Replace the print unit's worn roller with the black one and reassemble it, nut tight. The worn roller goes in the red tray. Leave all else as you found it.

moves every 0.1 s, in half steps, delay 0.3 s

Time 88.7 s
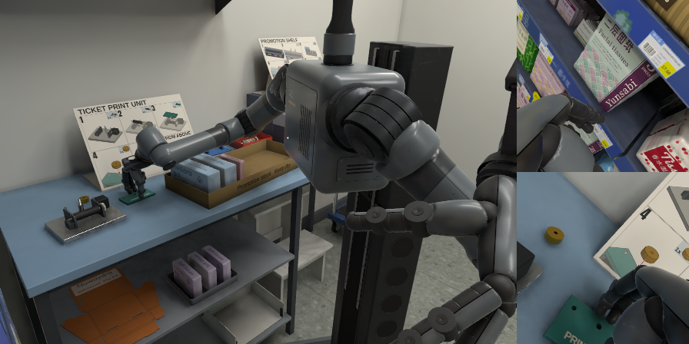C523 R398632512500600500424500565038t517518623i526571624m506574625r487541560e492583549 L525551304409540510492459591096t517513622i529394623m506393625r482393621e602589370

R500458496t501516497i500494499m500491497r500501498
R497448492e485482504
R486430480t502518496i499492499m500489497r500500499
R474410465
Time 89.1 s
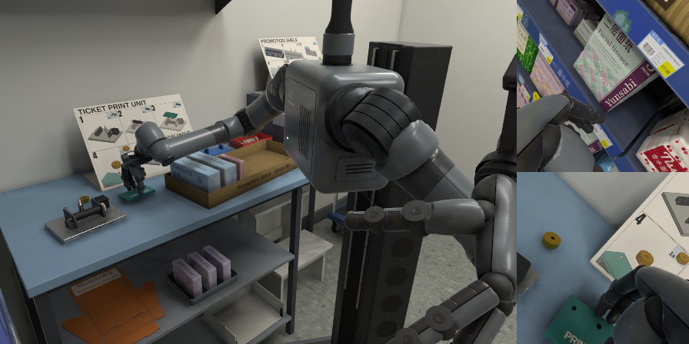C523 R399627512500600500424500565038t516518624i526572624m506574625r487542559e492582550 L525551305409540510492459591096t517513622i529394623m506393625r482393621e602589370

R465402443
R456404430500500500500
R448428415
R439466402500500502500r500501499e423482418
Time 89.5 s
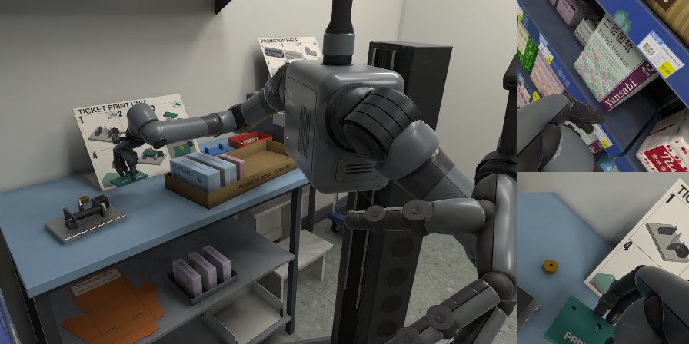C523 R395611506500600500424500565038t516518623i526571625m506574625r487542558e486579548 L525551305409540510492459591096t517513622i529394623m506393625r482393621e602589370

R436504398e434486412
R437532404e448494411
R453546426498502502500e468502428
R471548454
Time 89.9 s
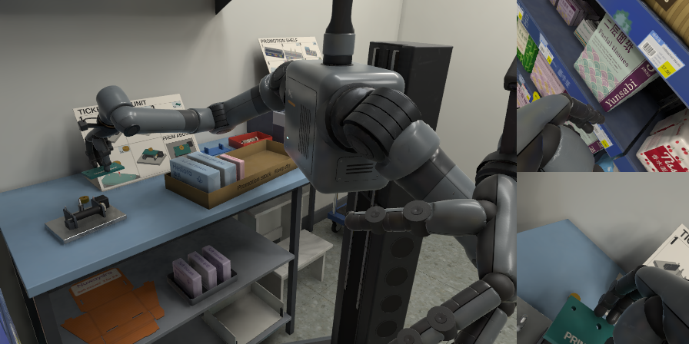C523 R383599486500600500424500565038t516518623i526571625m506574625r486543557e469575533 L525551305409540510492459591096t517513622i529394623m506393625r482393621e602589370

R486536480
hold
R500504502
L500500500
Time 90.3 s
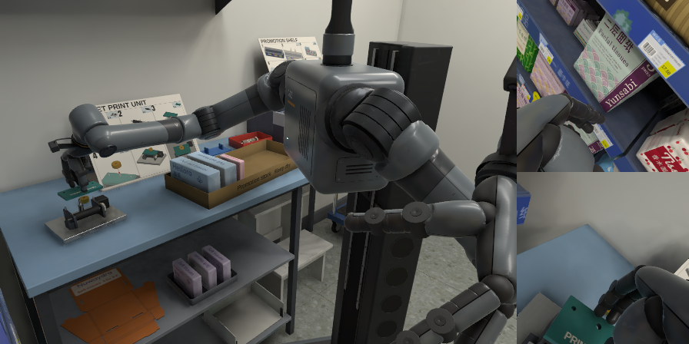C523 R374608471500600499425501566038t516518623i526571625m506574625r486543557e461575517 L525551304409540510492459591096t517513622i529394623m506393625r482393621e602589370

hold
R500506498502500502500
R500518496504500500500
R500526496504500500500
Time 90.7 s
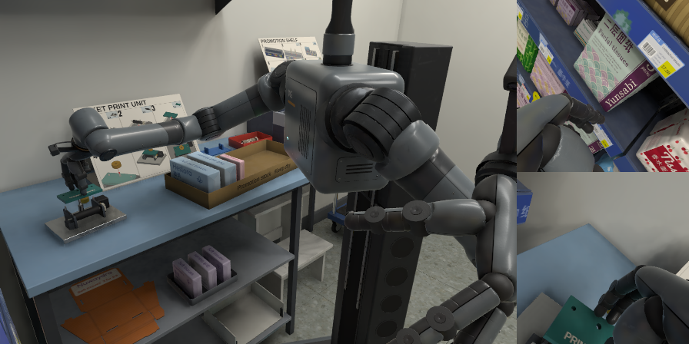C523 R374609471499600499425500566038t516518623i526571625m506574625r486543557e461575516 L525551305409540510492459591096t517513622i529394623m506393625r482393621e602589370

R500522498
R500520500 L502500500
R500520500
R502520500
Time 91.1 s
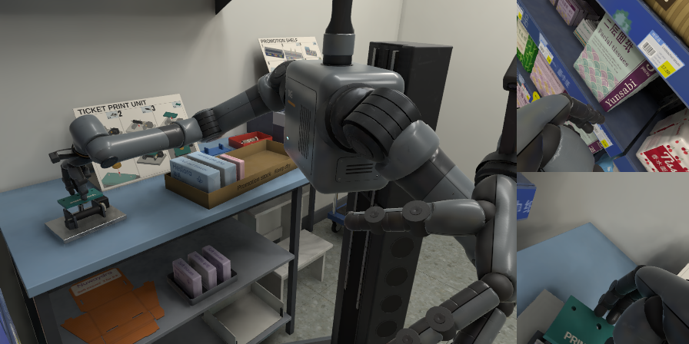C523 R374613471498600501425498566038t516518623i526571625m506574625r486543557e461576515 L525551305409540510492459591096t517513622i529394623m506393625r482393621e602589370

R502518498
R500514500
hold
hold
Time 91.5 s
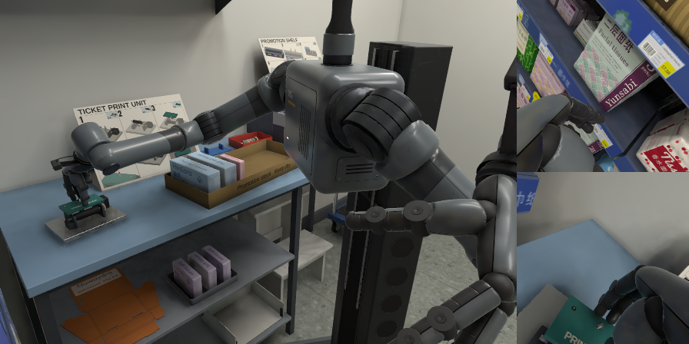C523 R374618471498600501425498566038t516519623i526571625m506574625r486543557e462578514 L525551305409540510492459591096t517513622i529394623m506393625r482393621e602589370

hold
R500504500
Rt501512498i500496499m500493498r500499502
R500504500502500500500t501503500i500503500m500500499r500498506
Rt501497500i501507500m500504499r500499507
Rt501495500i501508500m500505499r500499505
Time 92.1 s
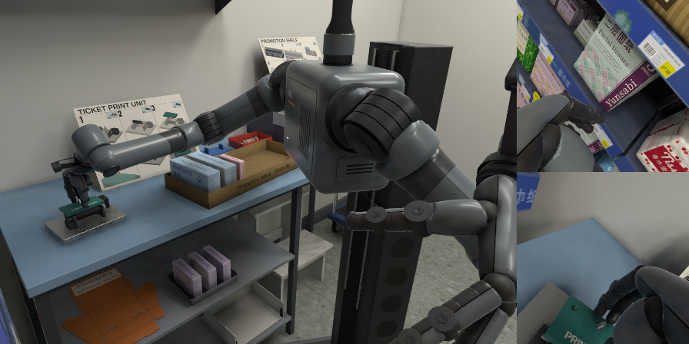C523 R374618471498600501425498566038t516519623i526571625m506574625r486543557e462578514 L525551305409540510492459591096t517513622i529394623m506393625r482393621e602589370

Rr500499505
Rt501494500i500502500 L496500500
L498500500
Rt500494501
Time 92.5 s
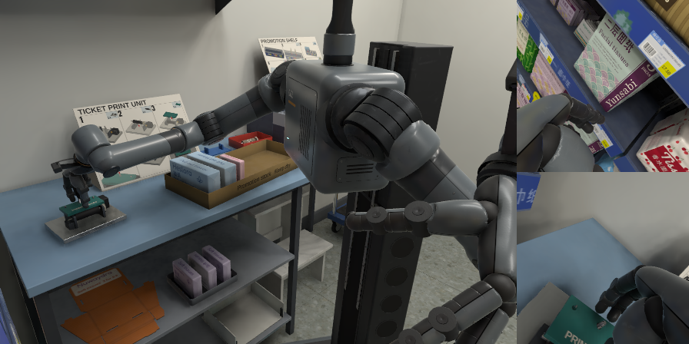C523 R374618471498600501425498566044t517518623i526578625m506578624r487541563e462578514 L525551305409540510492459591096t517513622i529394623m506393625r482393621e602589370

hold
hold
hold
R500496502t500501500
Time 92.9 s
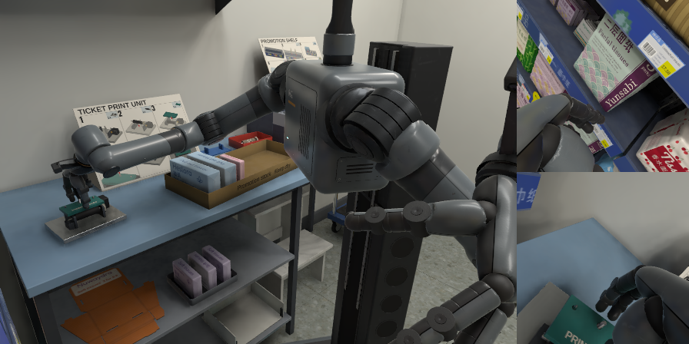C523 R374619471498600501425498566050t517512624i526579625m506579624r487540566e462578514 L525551304409540510492459591096t517513622i529394623m506393625r482393621e602589370

R500484502t500502500
R500474502t500503500
R497470506500498500500t500503500
R494474515500490498500
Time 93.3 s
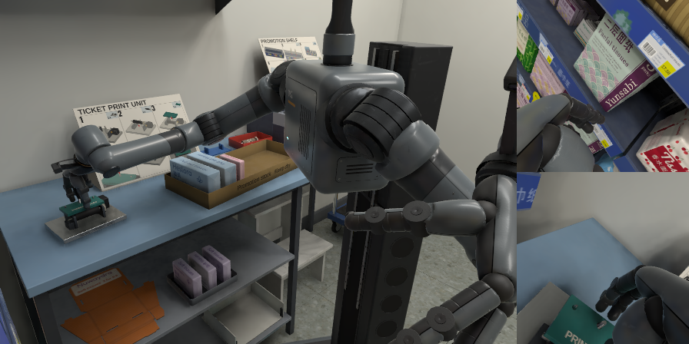C523 R374618471498600502425498566052t517511624i526579625m506579624r487540566e462578514 L525551305409540510492459591096t517513622i529394623m506393625r482393621e602589370

R484490534500476498500e505486541
R475508555498464498500e513486558
R470514569498458498500
R467514573498454500500
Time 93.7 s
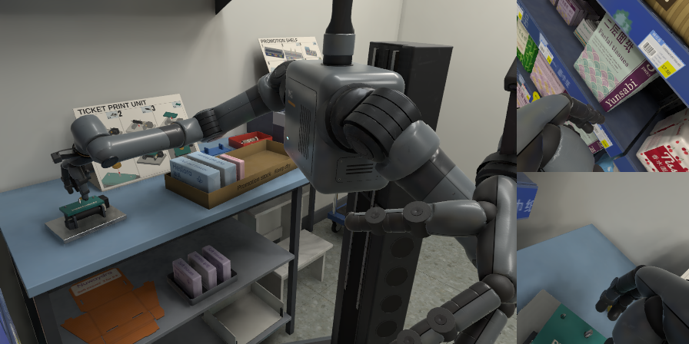C523 R373612473499600502421498561049t517513624i526579625m506579624r487540566e462577516 L525551304409540510492459591096t517513622i529394623m506393625r482393621e602589370

R467518573498452500500
R470518569498452498500
R470514563498456500500
R475516557498462500500
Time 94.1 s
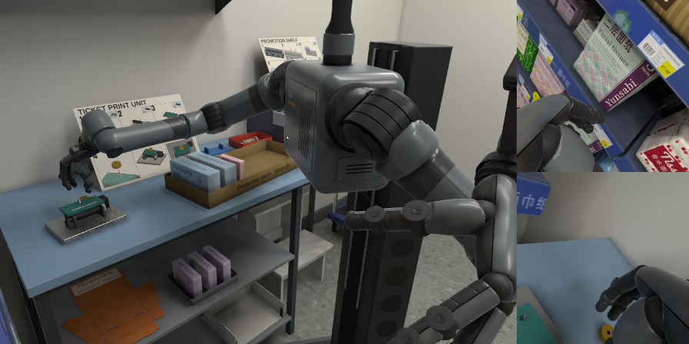C523 R366616488499600501406499533049t517514624i526579625m506579624r487540566e465574528 L525551305409540511492459591096t517513622i529394623m506393625r482393621e602589370

R483524538498476500500
R492528519
R497520506500498500500
hold
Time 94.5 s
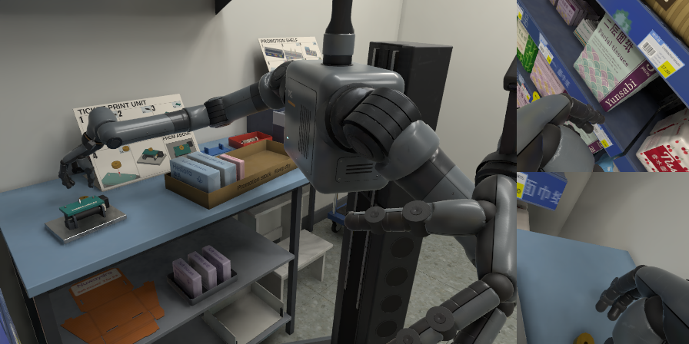C523 R360619500500600500400500503049t517514624i526579625m506579624r487540566e468571535 L525551305409540511492459591096t517513622i529394623m506393625r482393621e602589370

hold
hold
Rt500505500i500495500m500496501
hold
Rm500495500
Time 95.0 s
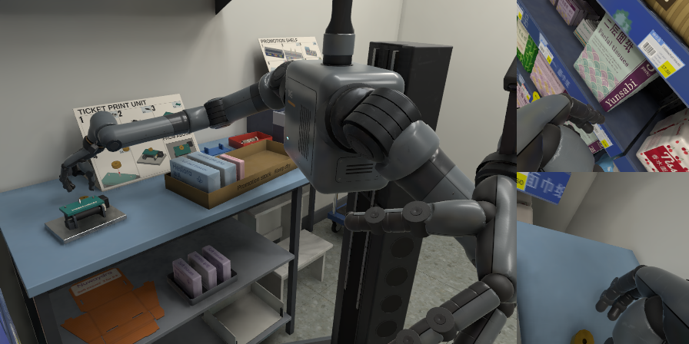C523 R359623502500600500400500501049t517514624i526579625m506579624r487540566e468571535 L525551305409540510492459591096t517513622i529394623m506393625r482393621e602589370

R502500502t500503499m500498499
Rt501509498i500495499m500496498r500500498
R500500500t500502500i500498500m500498500r500500501
R500510498t500499500i500501500m500500501r500500501
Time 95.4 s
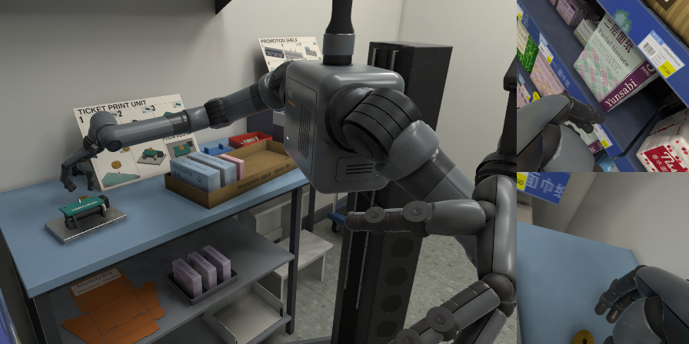C523 R359623502500600500400500501040t517518624i526574625m506575625r487540566e468571535 L525551305409540510492459591096t517513622i529394623m506393625r482393621e602589370

R504528497r500500501
R506536497i500502500
R504532498500500502500
R502526500e502504500
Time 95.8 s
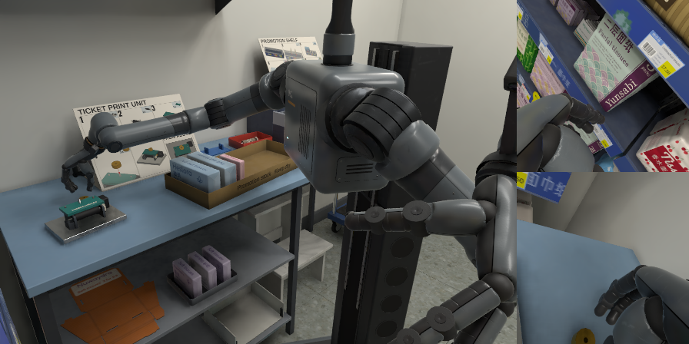C523 R359624502500600500400500501036t517521623i526573625m506573625r487540567e468572535 L525551305409540510492459591096t517513622i529394623m506393625r482393621e602589370

R502522500
R500514500
hold
hold
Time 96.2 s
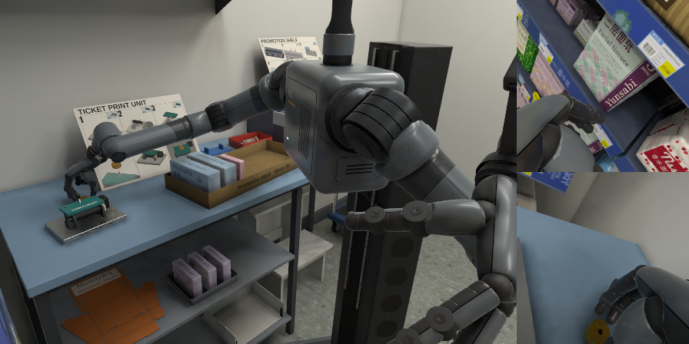C523 R360631501499600500400499501038t517520623i526574625m506574625r487540567e469574534 L525551305409540510492459591096t517513622i529394623m506393625r482393621e602589370

hold
R500500500t500505500i500495500m500494500
hold
Rm500494500
Rt500503500i500495500m500494499
Rt500503500i500495500m500494499
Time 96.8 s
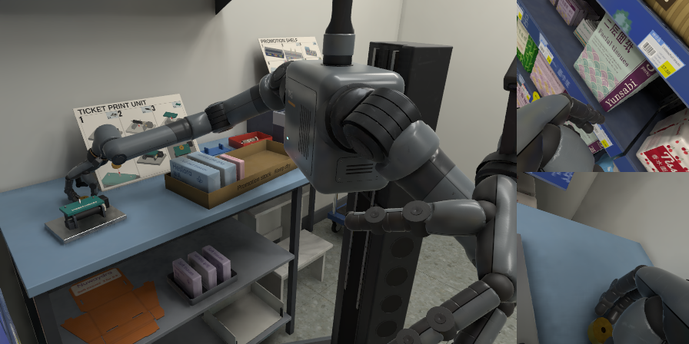C523 R360632501499600500400499501036t517520623i526573625m506573625r487540567e469574534 L525551305409540510492459591096t517513622i529394623m506393625r482393621e602589370

Rm500499500
Rt500498500i500495500
Rt500503499i500499499m500498499
Rt500509498i500496499m500494498r500500498
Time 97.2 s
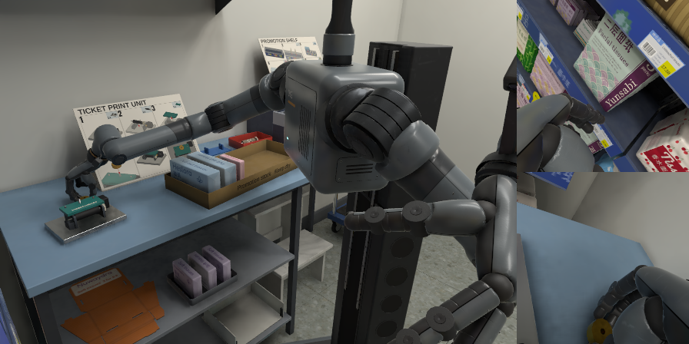C523 R360633501499600500400499501025t517525623i525567625m506566625r487540567e469574534 L525551305409540510492459591096t517513622i529394623m506393625r482393621e602589370

Rt501513498m500494498r500500497
Ri500496499
Ri500495499m500494498r500500497
Rr500500497
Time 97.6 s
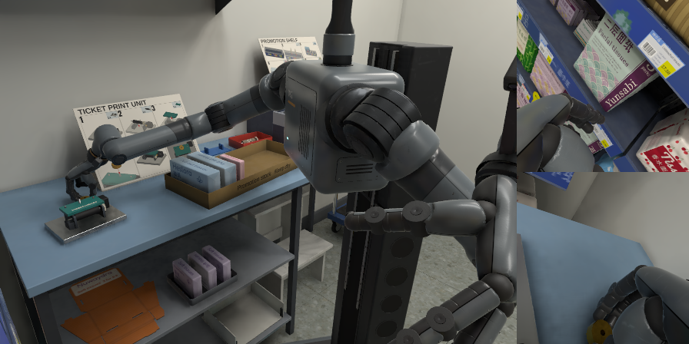C523 R360633501499600500400499501024t517525623i525565624m506565624r487540566e469574534 L525551305409540510492459591096t517513622i529394623m506393625r482393621e602589370

hold
Rt501511497r500500497
hold
Rr500500497
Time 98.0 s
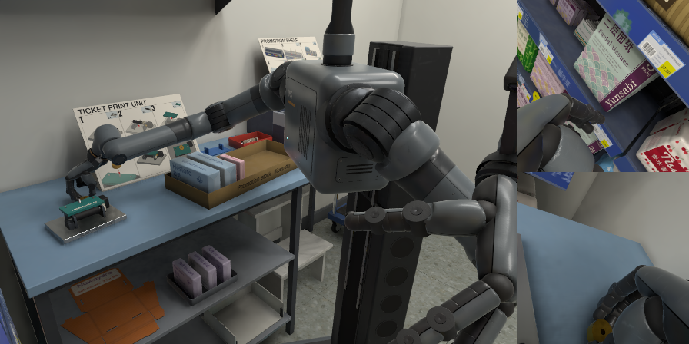C523 R360633501499600500400499501023t517526624i525565625m506565625r487540562e469574534 L525551305409540510492459591096t517513622i529394623m506393625r482393621e602589370

R500494502r500501497
R500486502
R502470498500498500500
R503454494500494500500i500494498r500501499
R506434487500486500500
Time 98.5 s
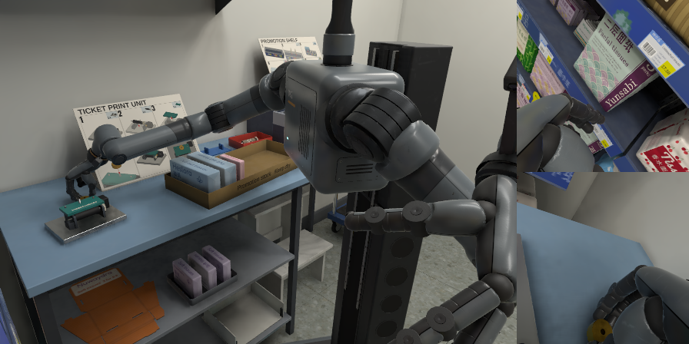C523 R360632501499600500400499501022t517526623i525565625m506565625r487541558e469574534 L525551305409540510492459591096t517513622i529394623m506393625r482393621e602589370

R509412477500472500500t501513497m500493497r500501499
R514400467500460498500t501514496i500494498m500492497
R517398460498452498500t501515496r500501500
R518416454498448498500
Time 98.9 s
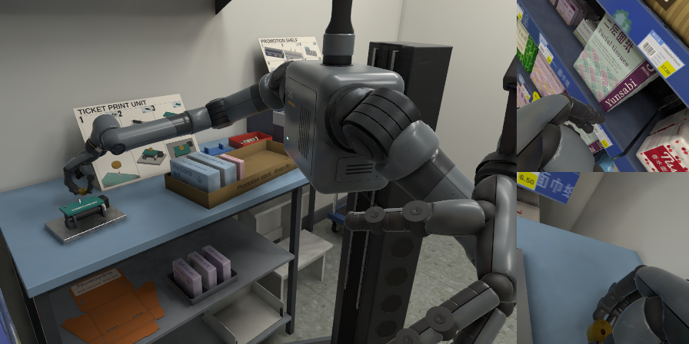C523 R361622500499600500400499495022t517526623i525565624m506565625r487542557e469571537 L525551305409540510492459591096t517513622i529394623m506393625r482393621e602589370

R517444456500446498500i499493498
R515474456498446500500
R515494459498446500500
R517508460500446498500
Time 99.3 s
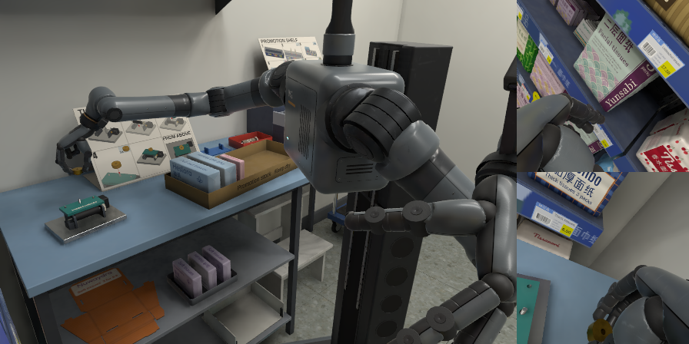C523 R364602492499600500407499462022t517526623i525565624m506565624r486543556e468563540 L525551305409540510492459591096t517513622i529394623m506393625r482393621e602589370

R517516456500446498500
R518526454498448500500e481502472
R517534458498450500500
R514538469500460500500
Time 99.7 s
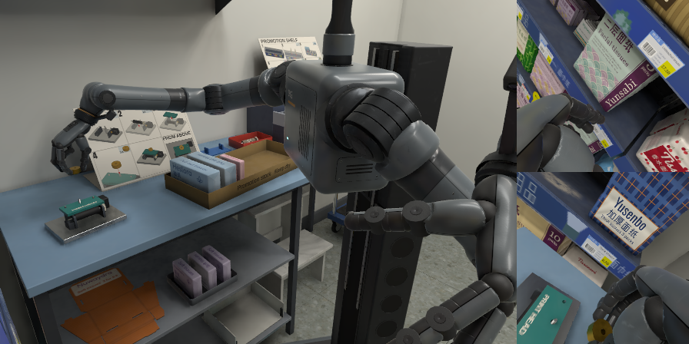C523 R368600483499600500430500428022t517526623i525565624m506565624r486543556e465561537 L525551305409540510492459591096t517513622i529394623m506393625r482393621e602589370

R508536481500476500500
R505526495500490500500
R502512500
hold
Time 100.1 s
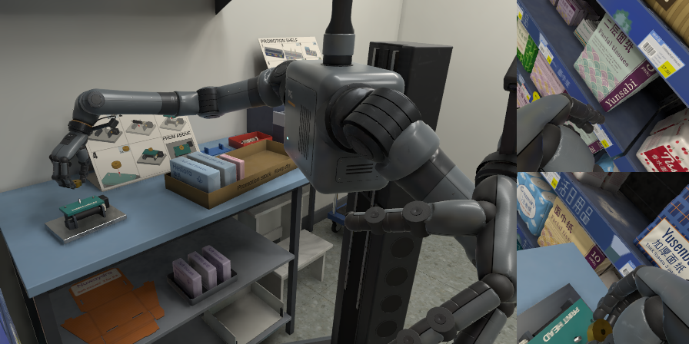C523 R372607474499600500461499408022t517526623i525565624m506565624r486543556e461562531 L525551304409540510492459591096t517513622i529394623m506393625r482393621e602589370

hold
hold
hold
R500510500500500498500
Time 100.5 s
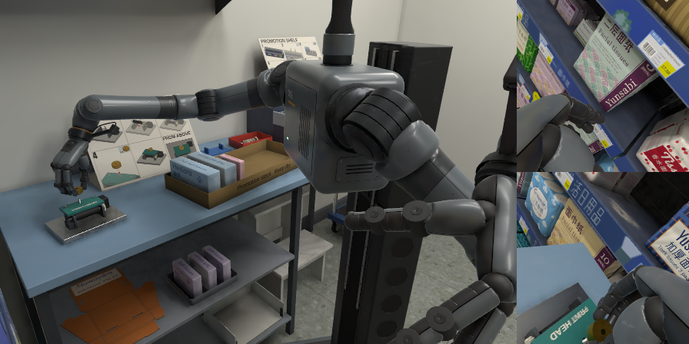C523 R372610473499600500465499406022t517526623i525565624m506565624r486543556e461564529 L525551305409540510492459591096t517513622i529394623m506393625r482393621e602589370

R500520500
R500522498
R500518498
R500514500
R500512500500504500500
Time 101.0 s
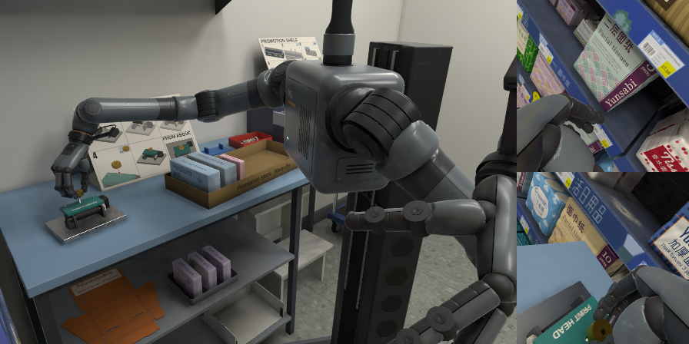C523 R372613473500600500465500406022t517526623i525565624m506565624r486543556e461564528 L525551305409540510492459591096t517513622i529394623m506393625r482393621e602589370

R500508500502534500500
R498504500502564500500
R498504500500578500500
R498504502500582502500
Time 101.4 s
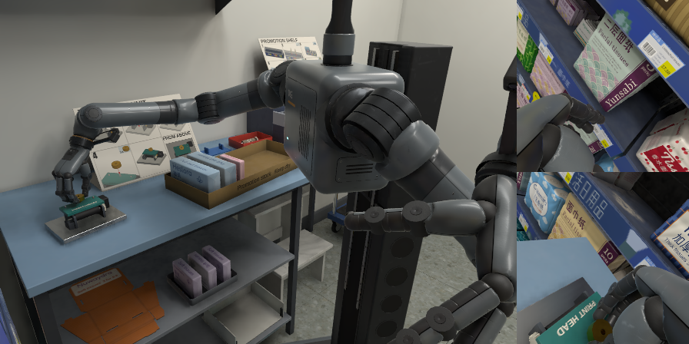C523 R372616473500600500460500408022t517526623i525564624m506565624r486543556e461566528 L525551305409540510492459591096t517513622i529394623m506393625r482393621e602589370

R498504502502582502500
R498504502502580500500
R498504502502580500500
R498504504502576502500
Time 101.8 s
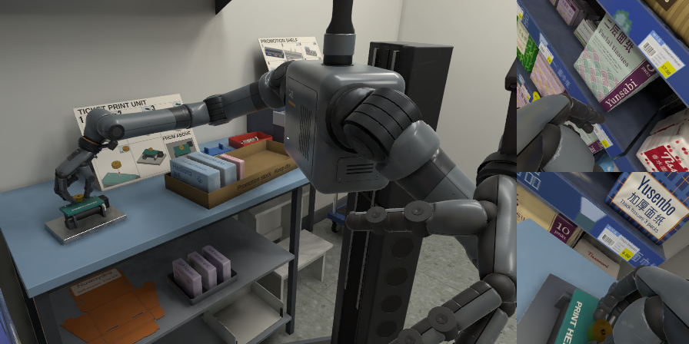C523 R372616472501600500421500439022t517526623i525564624m506565624r486543556e467569535 L525551305409540510492459591096t517513622i529394623m506393625r482393621e602589370

R498502504502548502500
R498502502502518500500
hold
hold
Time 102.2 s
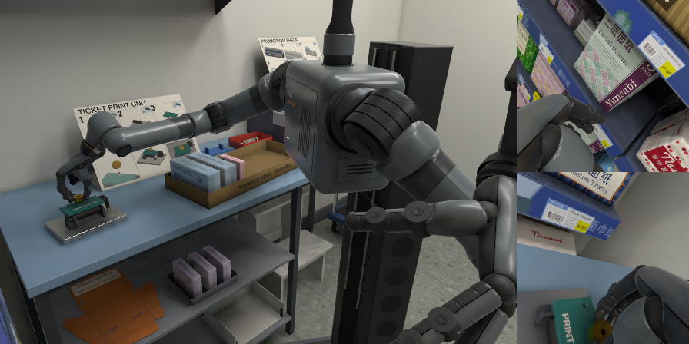C523 R372616472500600500400500497022t517526623i525564624m506565624r486543556e467574531 L525551304409540510492459591096t517513622i529394623m506393625r482393621e602589370

R500504504500500500500t501512497i500496499m500494498
Rt500504500i500499500m500498500
Rt500499500i500501500m500501500
Rt500499500i500501500m500501500
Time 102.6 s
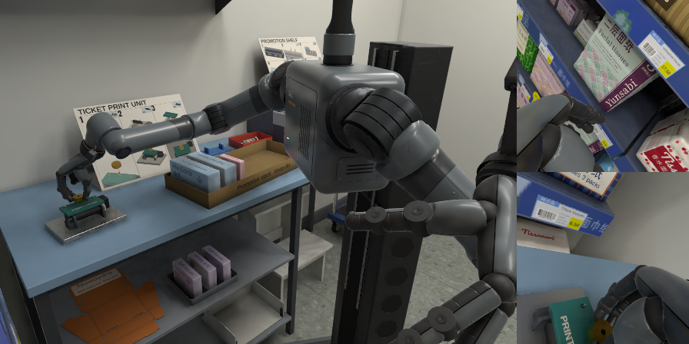C523 R372616472500600500400500501022t517526623i525564624m506565624r486543556e467575530 L525551305409540510492459591096t517513622i529394623m506393625r482393621e602589370

Rt500498500i500502500m500502500
Rt500498500i500502500m500503500
Rt500495500i501506500m500507500r500499502
R500498498t500495500i501507500r500499505
Rt500497500m500505500r500499505
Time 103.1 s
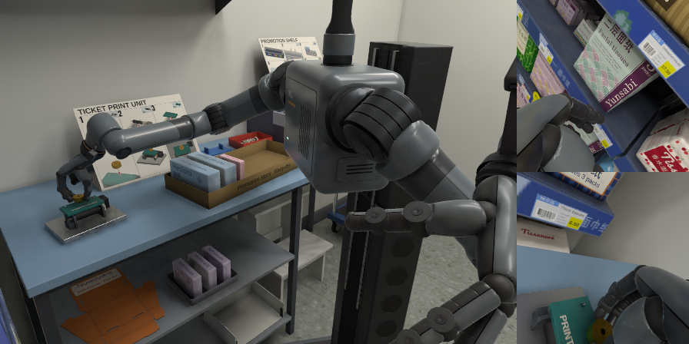C523 R372617473500600500400500501026t517524623i525566624m506566624r486543556e467575530 L525551304409540510492459591096t517513622i529394623m506393625r482393621e602589370

Rr500499505
Rr500499505
Rr500499504
R500500500r500499503
